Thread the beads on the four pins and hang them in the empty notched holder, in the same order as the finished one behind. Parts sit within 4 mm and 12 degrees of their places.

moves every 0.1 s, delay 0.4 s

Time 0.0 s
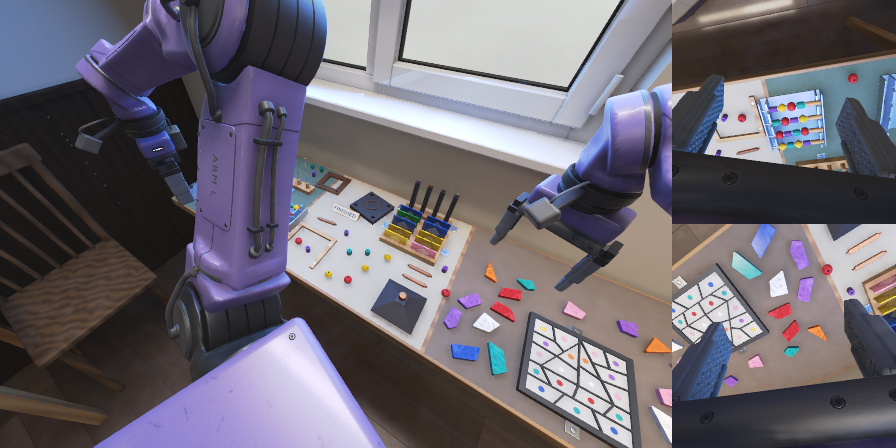C547 R576587309500600500441500581094e591552228 L416591357500600500441500581094e484513313 E555547

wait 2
L503504501498502500500
L507510502496506500500
L512517503492511500500e498502505
L518524505490516500500e496502506
L523530506487521500500e495503508
L529536507485527500500e496505511
L534539507483531499500e496507513
L541542508483536498500e495507514
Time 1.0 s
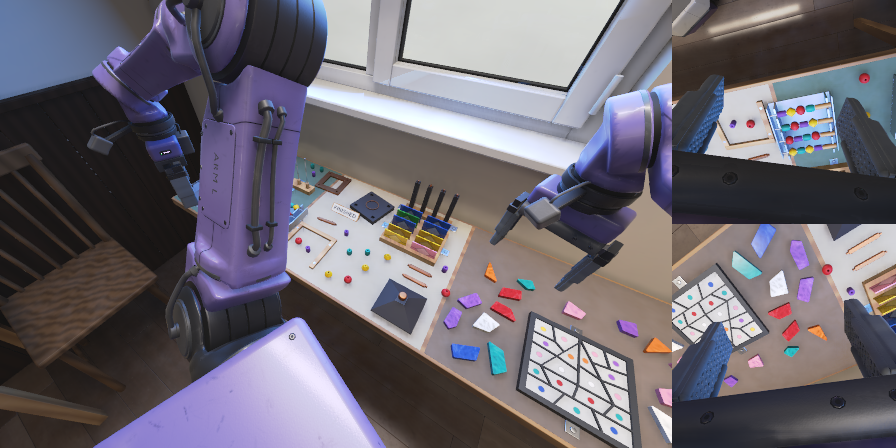C547 R576587309500600500441500581094e591552228 L419595358500600494448505586094e484513314 E555547

L547544508483540497500e495508514
L553545508484544496500e495508514
L559544508486547495500e495509514
L566541508488549493500e495508514
L573538508491551491500e494508513
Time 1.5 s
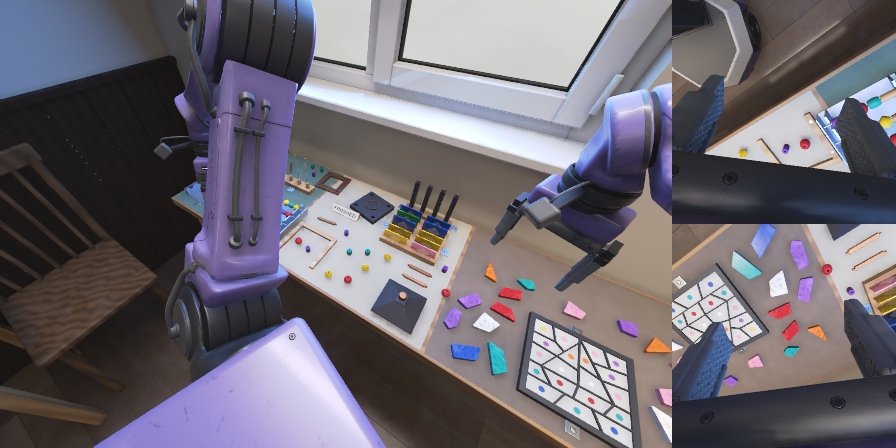C547 R576587309500600500441500581094e591552228 L435613361491595469497530595094e481516320 E555547

L580533507493551488500e494508512
L585528505496551486500e493508511
L589521503498550485500e493507510
L591513501501548483500e493506509
L592505498503544482500e493506508
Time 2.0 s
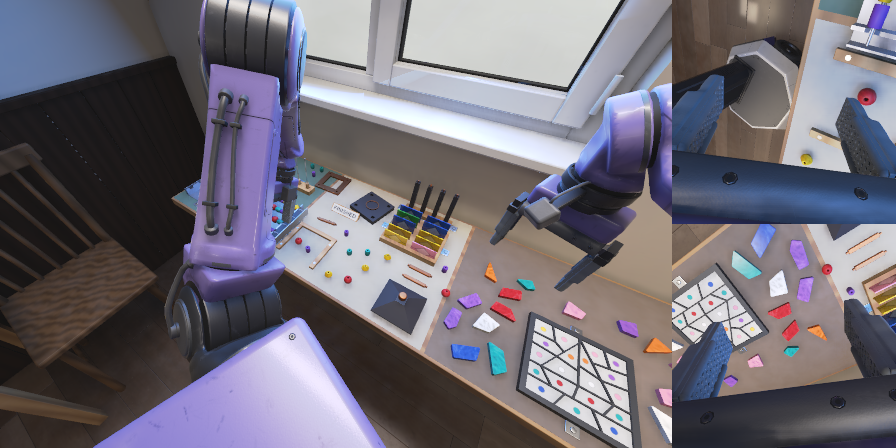C547 R576587309500600500441500581094e591552228 L461630365476590464558543569094e480520326 E555547

L589498496505540482500e493505507
L584492494506536482500e493505506
L576487492506532483500e493504505
L566484491506527485500e494504505
L555483491505522487500e494503504
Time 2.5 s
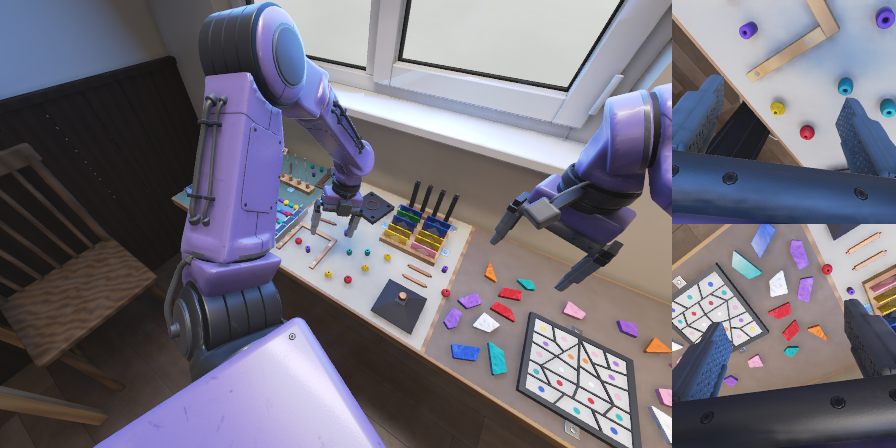C547 R576587309500600500441500581094e591552228 L504637366478596484597522503094e477524331 E555547

L543485493504516489500e495502503
L530489495503511492500e496502502
L516493497502506495500
L507497498
hold
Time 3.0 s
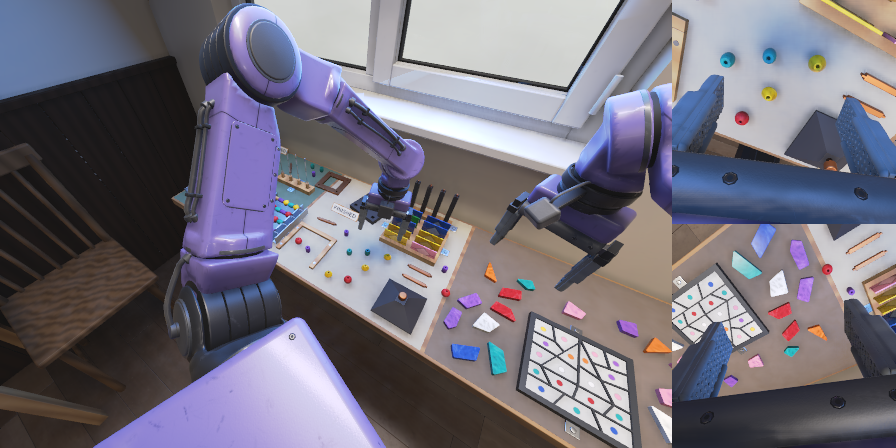C547 R576587309500600500441500581094e591552228 L531631363494600497594504466094e475525333 E555547

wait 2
B500500501
B500500505
B500500513
B500500522
L498500501 B500500530
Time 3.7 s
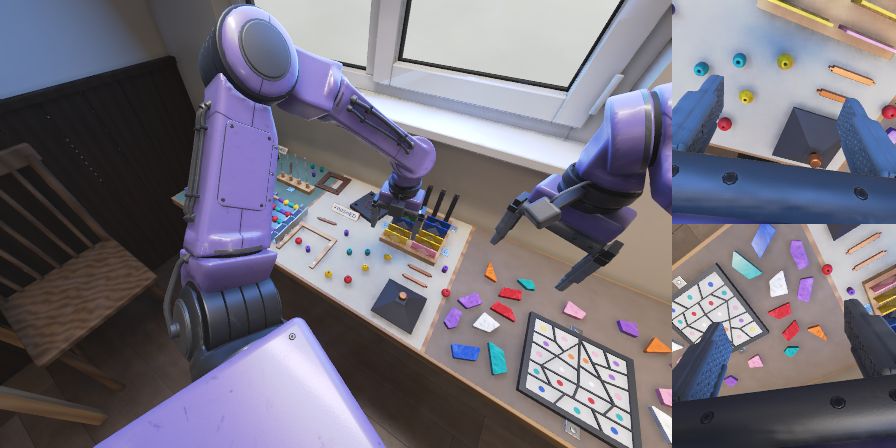C547 R576587309500600500441500581094e590552228 L537629362500600500591500459094e475525333 E555547

B500500537
B500500544
R499500500 B500500551
B500500557
L499500500 B500500563
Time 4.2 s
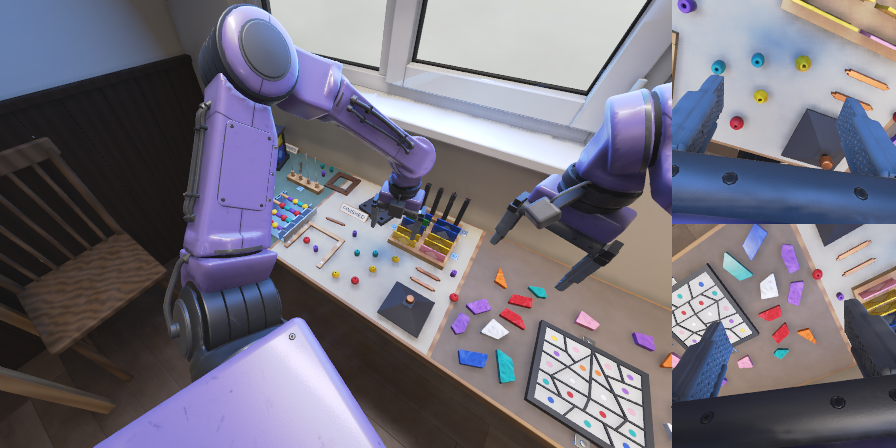C547 R576587309500600500441500581094e590552228 L537629362500600500591500459094e474525333 E555547

R499499501 B500500569
B500500574
L499499500 B500500578
R499500500 B500500582
B500500585
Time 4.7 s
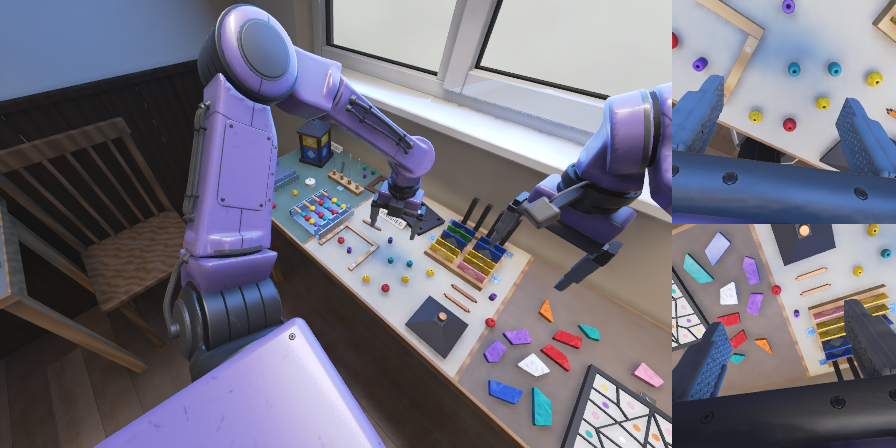C547 R576587309500600500441500581094e590552231 L536629362500600500591500459094e471525333 E555547

B500500587
L499500500 B500500589
B500500591
B500500591
B500500590
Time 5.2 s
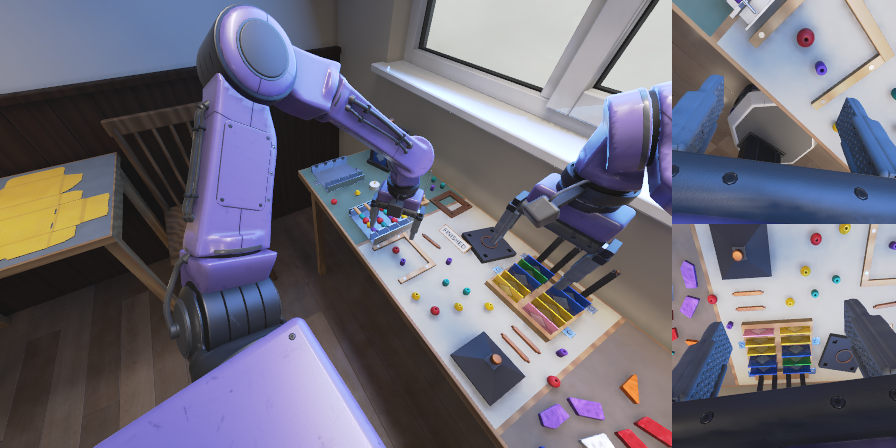C547 R575587309500600500442500581094e590552232 L536629362500600500591500459094e470525332 E555547

B500500589
B500500587
B500500584
B500500581
B500500577
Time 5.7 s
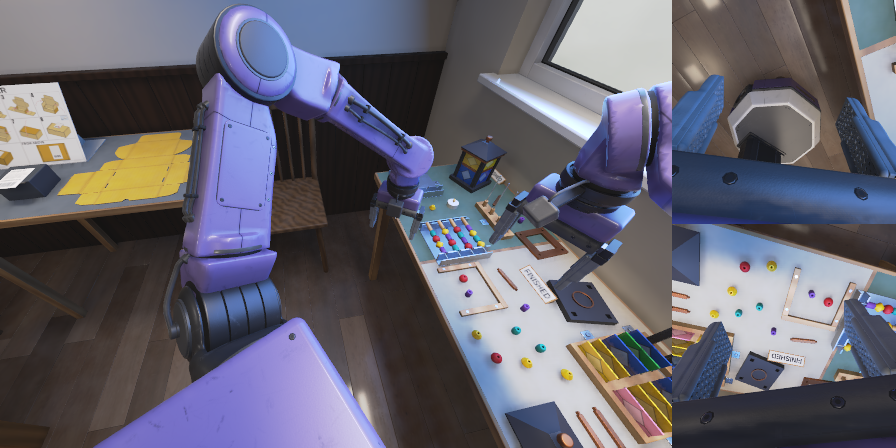C547 R575587309500600500441500581094e590552229 L536629362500600500591500459094e474525333 E555547

B500500572
L501500499 B500500567
B500500561
B500500555
R501500499 B500500548
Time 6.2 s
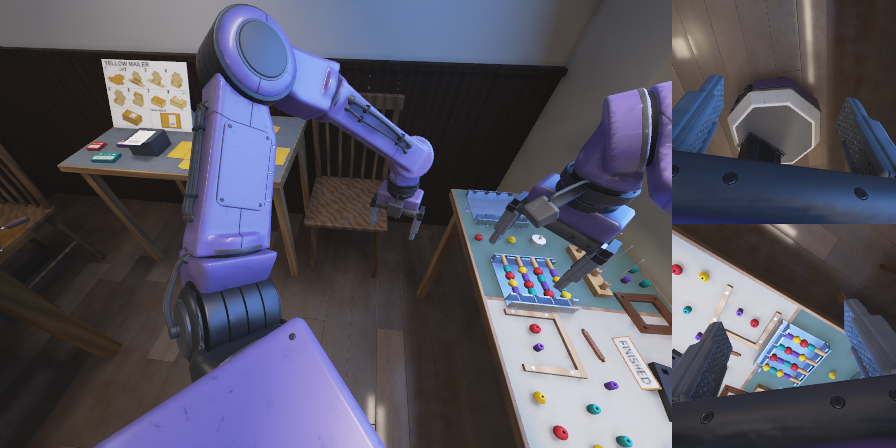C547 R575587309500600500441500581094e590552231 L536629362500600500591500459094e471525332 E555547

B500500542
L501499499 B500500534
B500500526
R501500499 B500500518
B500500511
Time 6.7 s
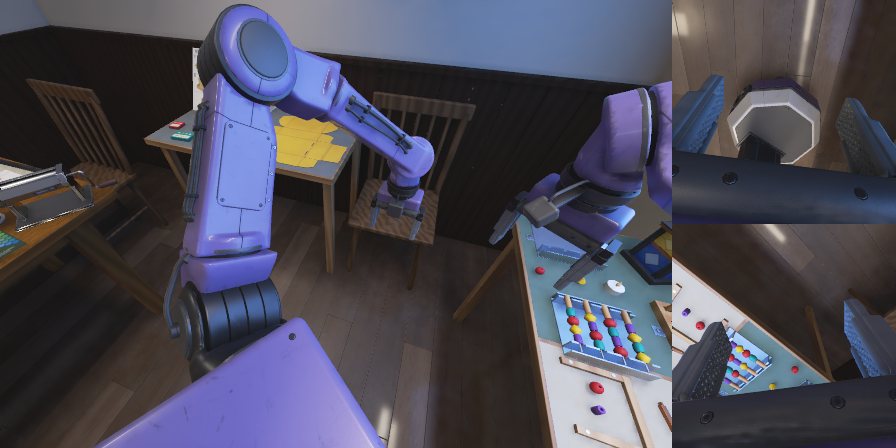C547 R576587309500600500441500581094e590552230 L536629362500600500591500459094e473525333 E555547

R501500498 L501500499 B502500502
B508500489
B517500474
L503501500 B528499460
R505501501 L505501501 B537498448
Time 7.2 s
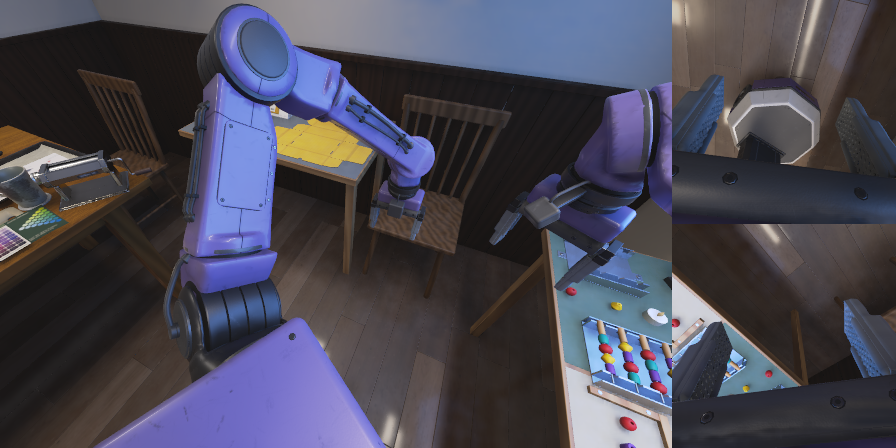C547 R576587309500600500441500581094e591552228 L537629362500600500591500459094e474525333 E555547

R505501500 B545498437
B551497430
L501500499 B555496424
L502500499500501500500 B557496419
B558496420
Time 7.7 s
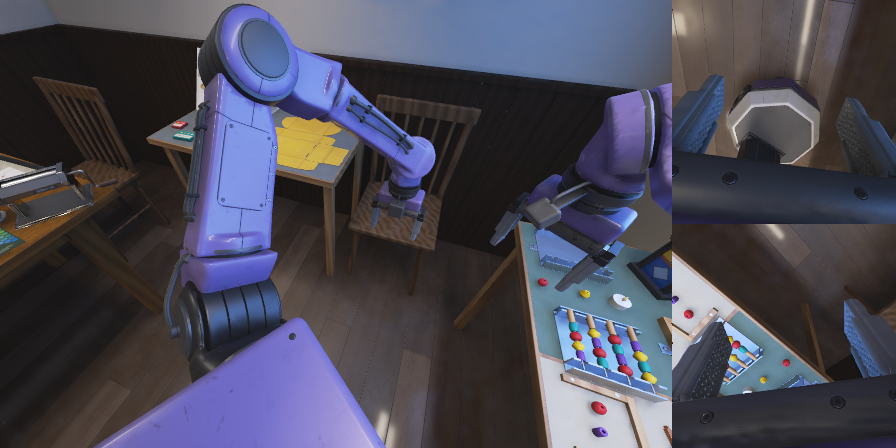C547 R576587308500600500442500581094e593552227 L537629362500600500591500459094e480525335 E555547

R501500499 B557496422
B554496425
B548497433
B542497443
B533498455
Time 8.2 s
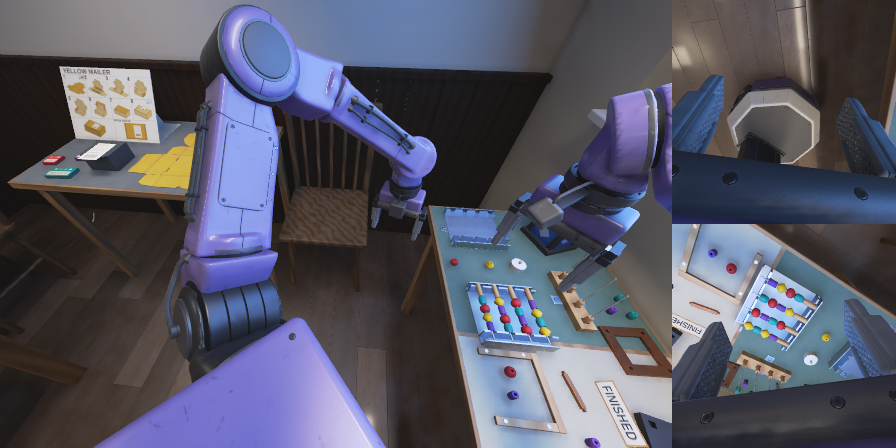C547 R576587308500600500442500581094e591552228 L537629362500600500591500459094e475526333 E555547

R497499499 L497499499 B524499467
B513499483
R496498500 L495499499
R496498500 L496498500500499500500
hold
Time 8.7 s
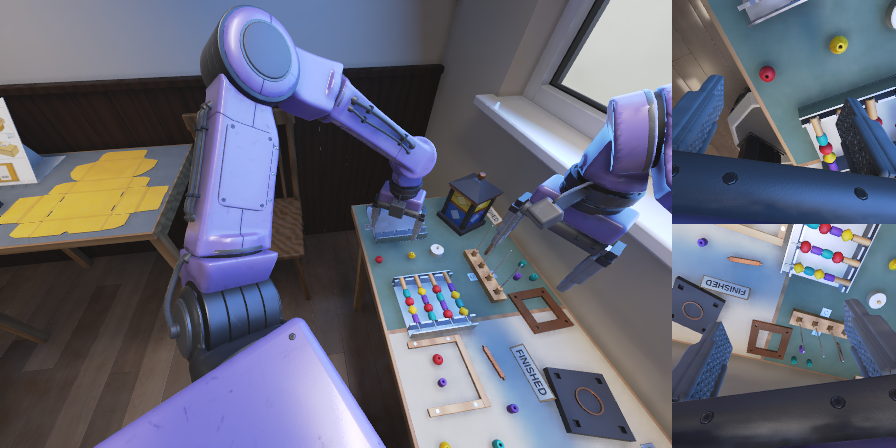C547 R576587308499600500441500581094e591552228 L537629362500600500591500459094e476526333 E555547

hold
L501501500
hold
hold
hold
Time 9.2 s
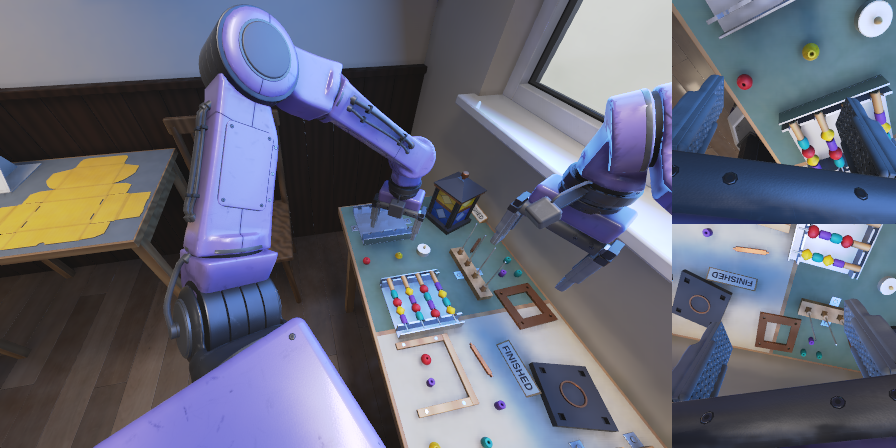C547 R576587309500600500441500581094e591552228 L537629362500600500591500459094e475526333 E555547

B500500500 E494501
E472503
E439506
E403510
E377513
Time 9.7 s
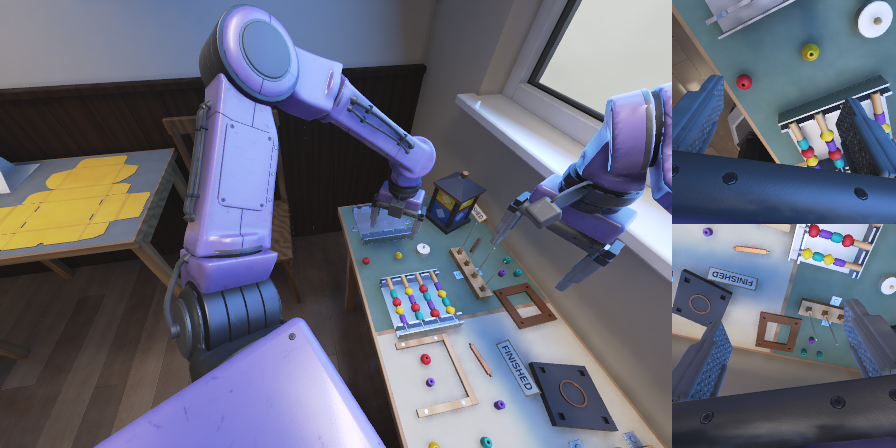C547 R576587309500600500441500581094e591552228 L537629362500600500591500459094e475525333 E555547

E366514
E373513
E396510
E433507
hold
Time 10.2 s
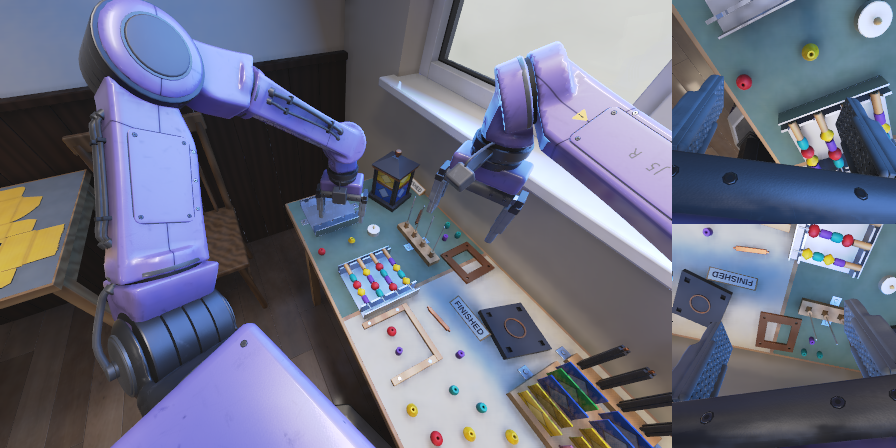C549 R547586328500600500419500559094e586551257 L494628367500600500599500490094e444525320 E536549

hold
hold
hold
hold
hold
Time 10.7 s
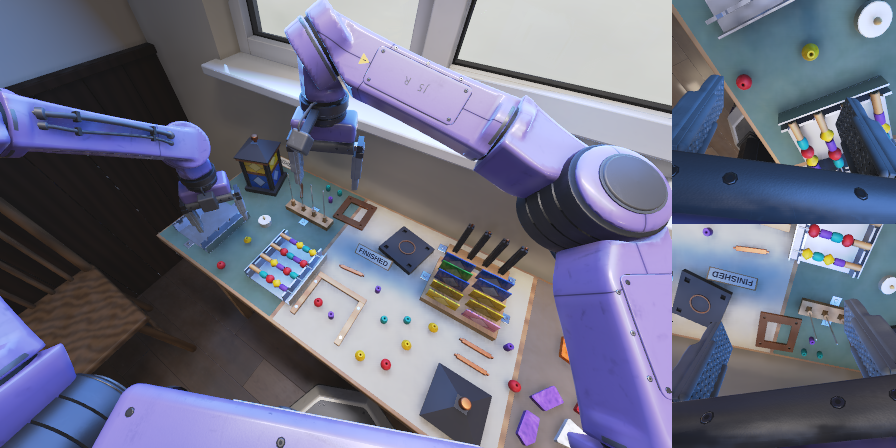C552 R493585339500600500401500512094e562550295 L428627347500600500592500539094e406524282 E508552

R508510489498505502460 L510487511503500502460
R516521479495510503460 L521475522507499503460
R525532469493514505460 L532465533510499505460
R529535466492516505477 L538465536511498505470
R529536465492516506500 L540472540512499506500
R527536464491517505500 L541480543512499505500
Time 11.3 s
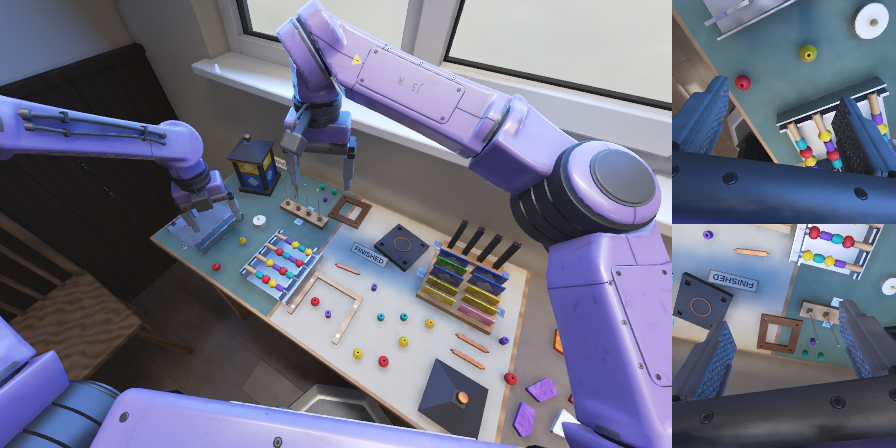C552 R495588336498600498401499516056e567553297 L430624350499600503592500540056e410522282 E507552

R526536465491516505500 L543489545512499505500
R526536464491517505500e542545485 L545495546512498505500e529505514
R527536465492517505500 L546500546512498506500e550513522
R527536464492517505500 L545503546512499506500
R527536465492516505500 L543510545512499506500
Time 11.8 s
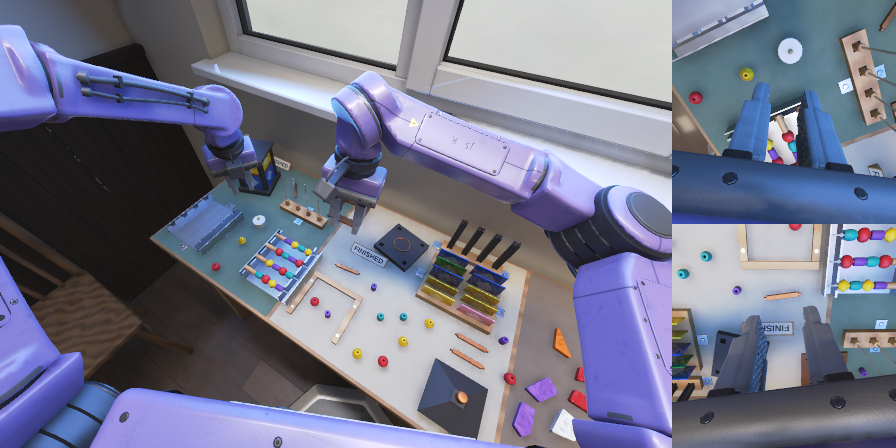C552 R507604322488599488409494540033e588569296 L446612368490598520591501542026e426519287 E507552

R527535465491516506500 L542518543513499505500
R526535465491516506500 L538529539513499505500
R526535465491516505500 L534537537513499505500
R527535466492516505500 L531542534512499505500
R526535466492516505500 L530544533513499506500
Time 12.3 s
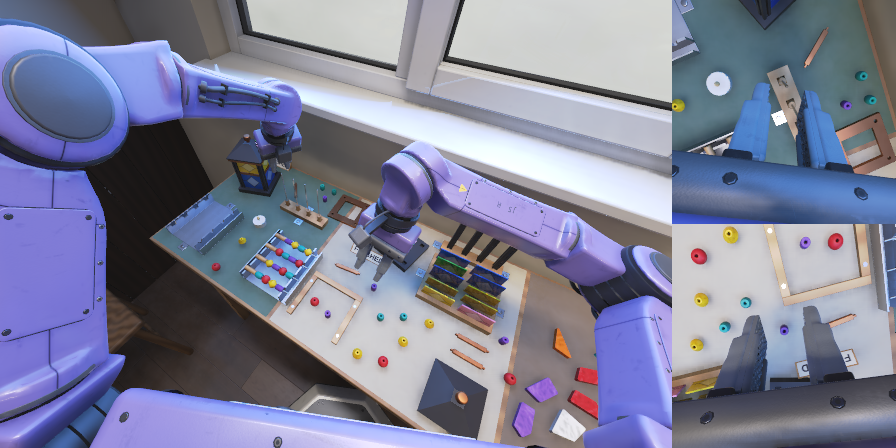C552 R517618308478596482421493561033e602585287 L464614385481592534590502544026e443526295 E507552

R525536467492516505500 L530545532513499506500
R523536469492516505500e527508443 L528544530513499505500e526569513
R518535476493513504500 L522542524510499504500
R512531485495510503500 L513538516508499503500
R505521493 L506526509
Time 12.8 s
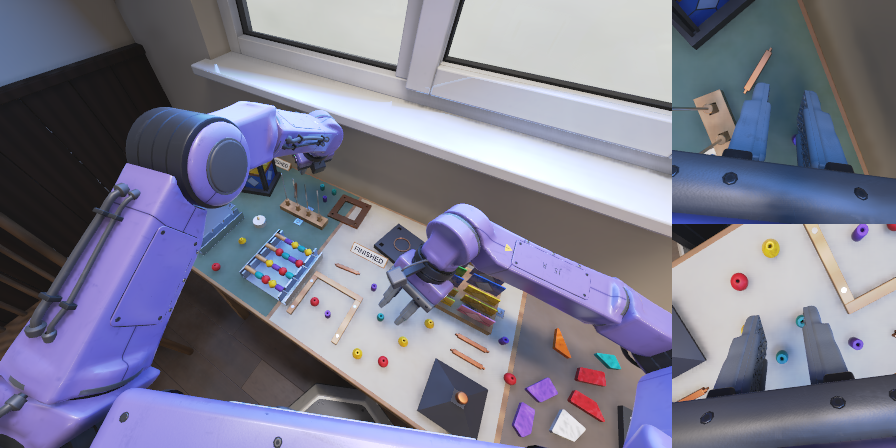C552 R530635291463590477441496580033e622598262 L480632403472582551589501547026e466550305 E507552

L501513504503500501500
hold
hold
hold
R500500500
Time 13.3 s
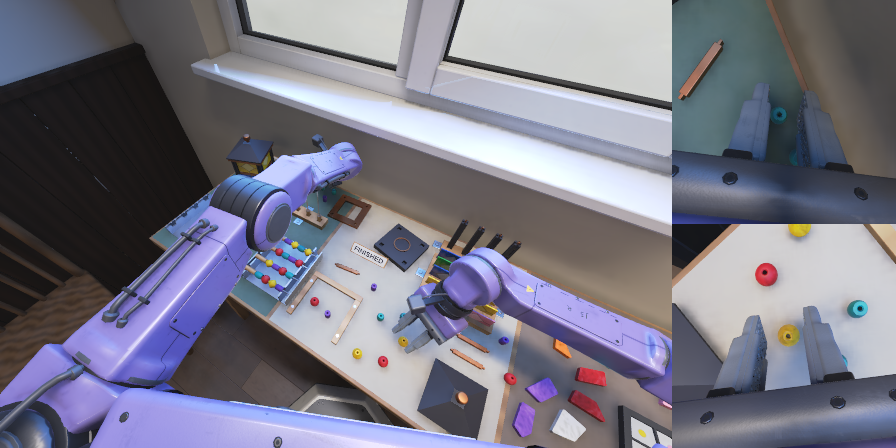C552 R535647285456587476453500588033e627599249 L487646409468575558588500548026e470571308 E507552

hold
L498499501
hold
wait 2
L500512500
L500522500
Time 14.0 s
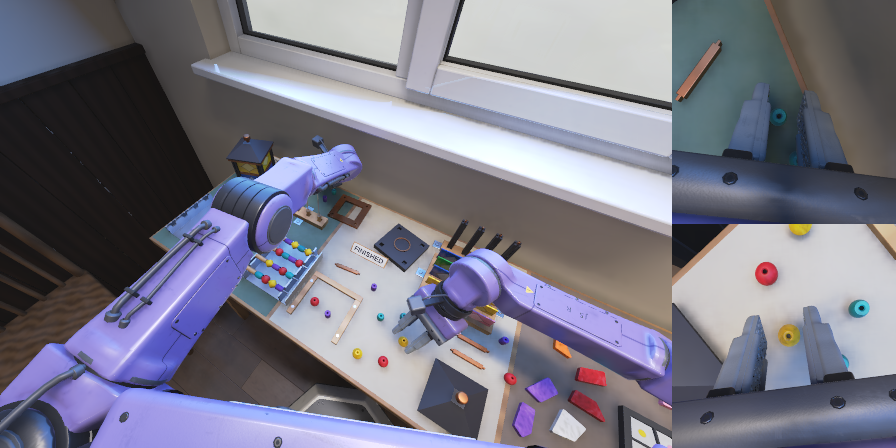C552 R535647285456587476452500588033e627599248 L486646410468575559588500548026e470572308 E507552

L500526500
L500518501
L500510500
hold
hold
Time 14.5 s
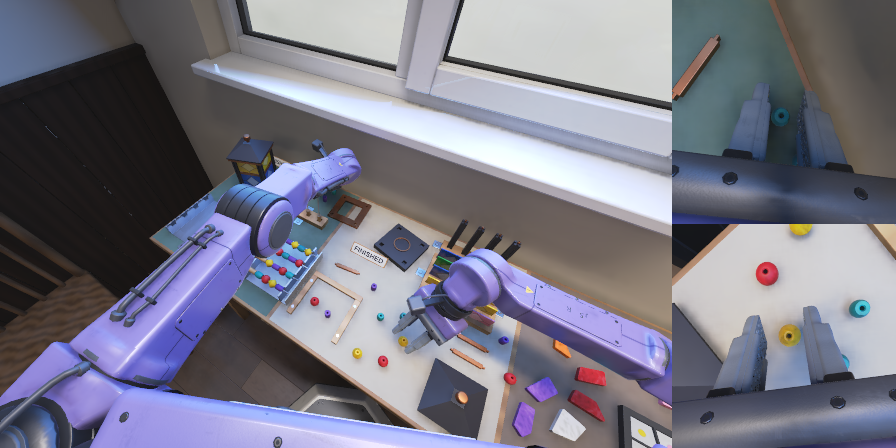C552 R535647285456587476452500588033e627599249 L486651410468575559588500548026e470576308 E507552

L500500500500500500474
hold
hold
hold
L500497500
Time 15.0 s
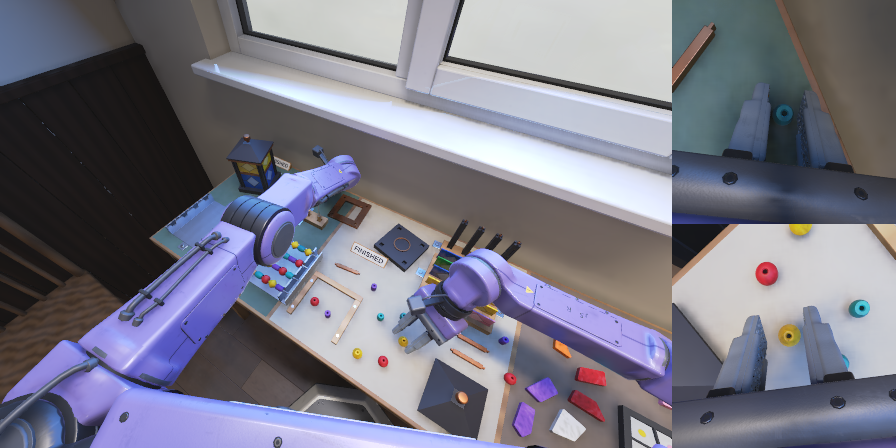C552 R535647285456587476452500588033e627599248 L486654410468575559588500548015e470581308 E507552

L500481498
L500464495e498452500
L500451484e494430498
L500450470e488424494
L502452460e485424487
L502454454e487430480
L502456453e487439477
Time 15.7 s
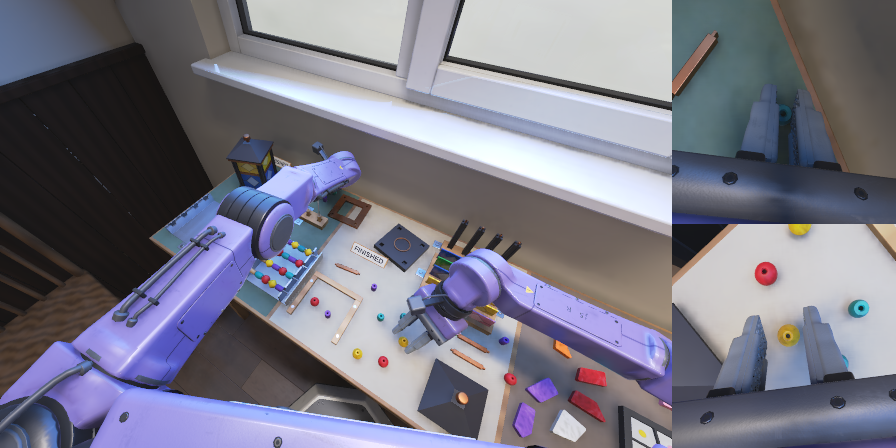C552 R535647285456587476452500588033e627599248 L486647409468574559588500548015e470568307 E507552

L501458452e486445474
L501462450e487451472
L501467448e492455468
L501477450e497464468
L501486456e500473472
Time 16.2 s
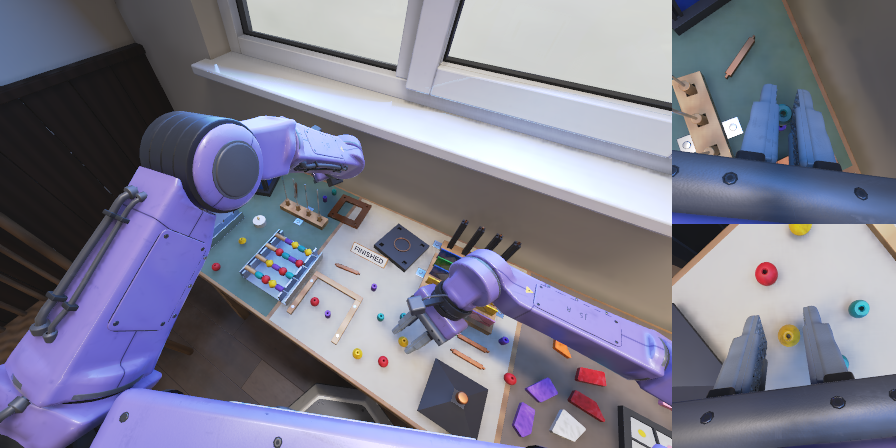C552 R535647285456587476452500588033e627599248 L487626391469574559588499547015e464537299 E507552

L500495471e501485483
Le501493493
hold
L500501501500500500500
hold
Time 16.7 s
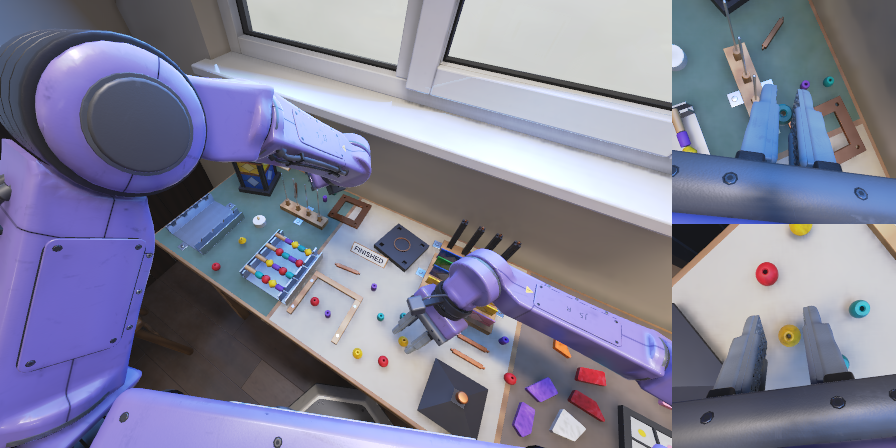C552 R535647285456587476452500588033e627599249 L488615371469574559588499547015e463522287 E507552

hold
hold
hold
hold
L501499499
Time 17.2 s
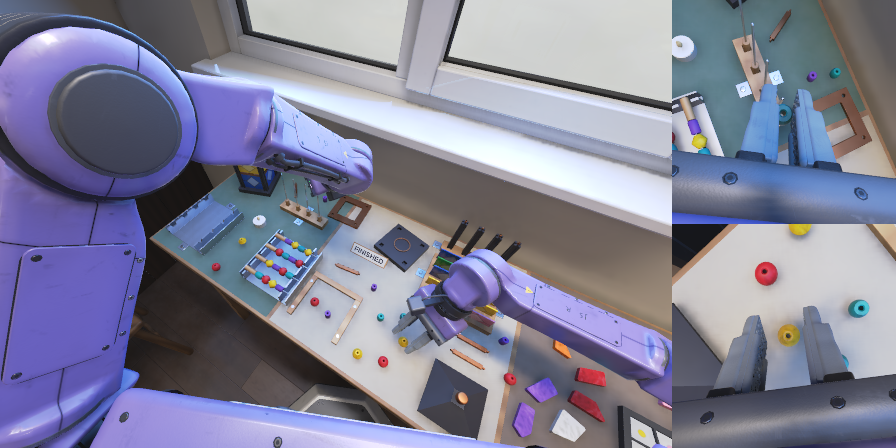C552 R535647285456587476452500588033e627599248 L488615369468574559588500547015e463522286 E507552

L501499499
hold
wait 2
R500502500 L495500509
R500504500 L491501516
R500506500 L491505516
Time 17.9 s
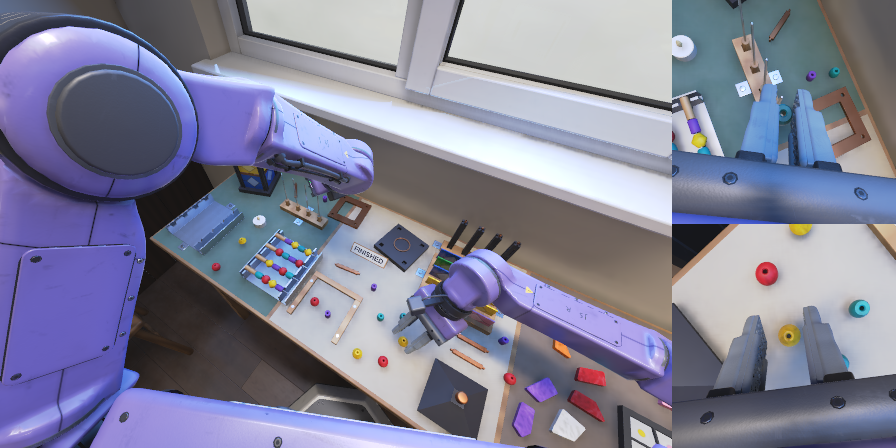C552 R535647285456587476452500588033e627599248 L488615368468574559588500547015e463522286 E507552

R499506501 L495509508
R500506500 L499511502
R500506500 L501514499e503507505
R500506500 L501524499e500514513
R500507501 L500536500e502520518
R499507501 L499544501e504524520
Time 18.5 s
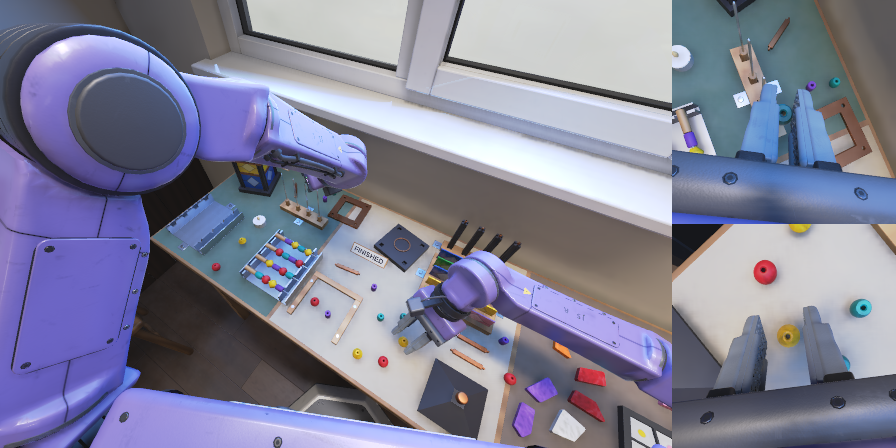C552 R535649285456587476452500588033e627600248 L486617373468575559588500548015e462524289 E507552

R500507500 L499547500e504528521
R500508499 L500547499e502530522
R500509499 L500544499e497531522
R500507500 L500530500e497522516
L500515500e497512508
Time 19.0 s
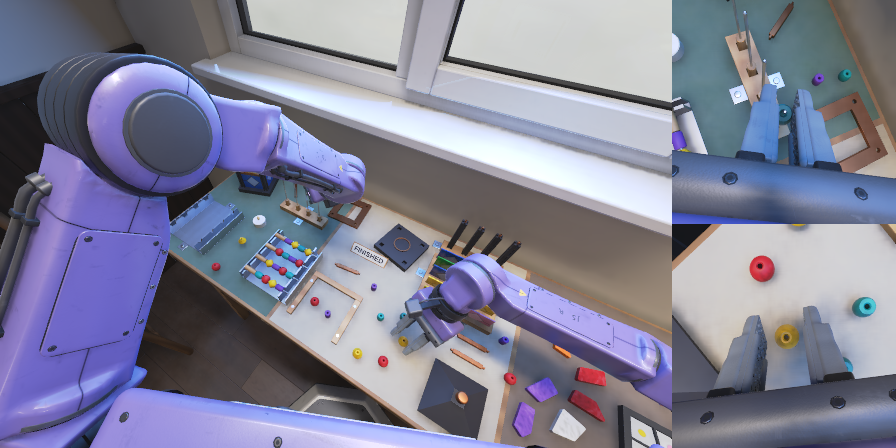C552 R535652285456587476452500588033e627601248 L486630373468574559588500548015e464532296 E507552

R500501500
R500500499500500500467 L500500499500500500510
hold
hold
L500500500
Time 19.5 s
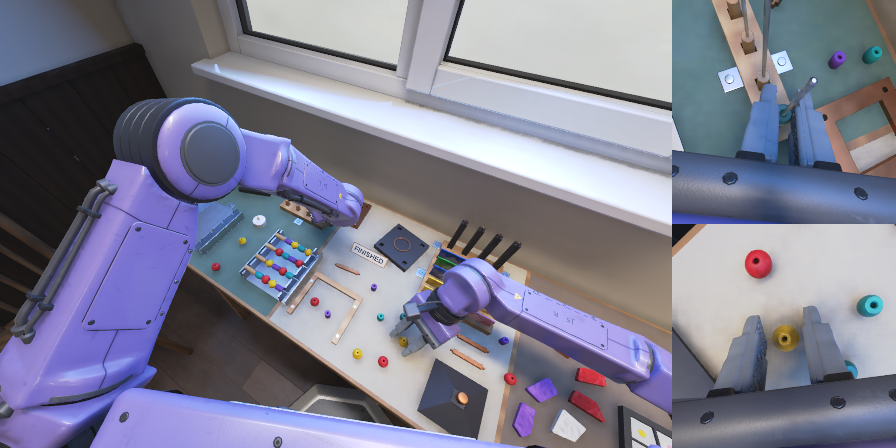C552 R535655285456587476452500588033e627601248 L486644373468574559588500547015e463541302 E507552

R499497501 L500496500
R498482503500502500500 L500481500
R495465508500505500500 L500463500
R487458521500509500500 L500447500
R478463534500513500500e485508529 L499441499e479468484
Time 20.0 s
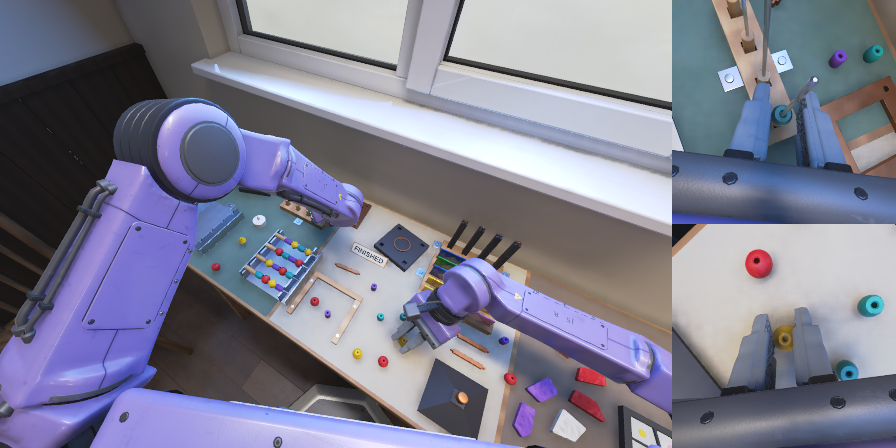C552 R535655285456587476452500588020e627601248 L486644373468574559588500548025e463541302 E507552

R471471545500516501500 L493443496498499499500e473469484
R468475551500517501500 L486450492496498498500e467472484
R467477553500517500500 L471467484494496496500e460474484
R467478552500517500500 L458484476492495495508
R467478552500518500500 L448501471491495494500
